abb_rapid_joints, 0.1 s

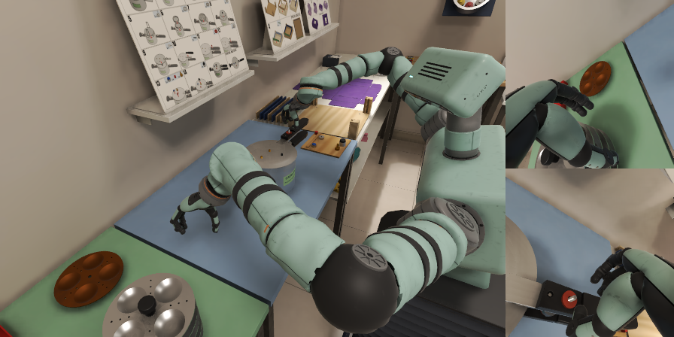R joints 127 68 -105 101 -128 88 -115, 604 -233 180, 0 0 -100, 87 -49 0, 22, tips 14 15 91, 14 63 92, 5 36 62. L joints 135 97 -111 110 -125 84 -139, 542 384 217, 0 1 -100, -91 -41 0, 59, tips 12 -4 104, 18 -75 105, 3 -76 105. Torso joints 164. Base. Camera 180 709 685, 45 -70 -56, -86 -51 -5
T_ROB_R: MoveAbsJ [126.6,68.0,-105.3,101.3,-128.4,88.0,-115.2], vmax, fine, tool0;
T_ROB_R: g_MoveTo 21.8;
T_ROB_R: Set_thumb [13.8,15.3,90.9];
T_ROB_R: Set_index [13.7,62.9,91.9];
T_ROB_R: Set_middle [5.2,36.5,62.4];
T_ROB_L: MoveAbsJ [134.9,96.8,-111.3,109.9,-125.0,83.6,-138.9], vmax, fine, tool0;
T_ROB_L: g_MoveTo 59.2;
T_ROB_L: Set_thumb [12.5,-3.7,104.1];
T_ROB_L: Set_index [18.0,-75.5,105.3];
T_ROB_L: Set_middle [3.3,-75.6,105.0];
Set_torso [163.8];
Set_base [0.0,0.0,0.0];

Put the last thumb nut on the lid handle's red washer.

T_ROB_R: MoveAbsJ [128.2,68.0,-105.1,100.4,-127.3,89.4,-117.4], vmax, fine, tool0;
T_ROB_R: g_MoveTo 21.7;
T_ROB_R: Set_thumb [14.3,14.7,90.9];
T_ROB_R: Set_index [13.8,62.8,91.8];
T_ROB_R: Set_middle [5.2,36.4,61.9];
T_ROB_L: g_MoveTo 59.3;
T_ROB_L: Set_thumb [12.4,-3.4,104.1];
T_ROB_L: Set_index [17.9,-75.6,105.3];
T_ROB_L: Set_middle [3.3,-75.8,105.0];
Set_base [-0.1,-0.1,0.0];
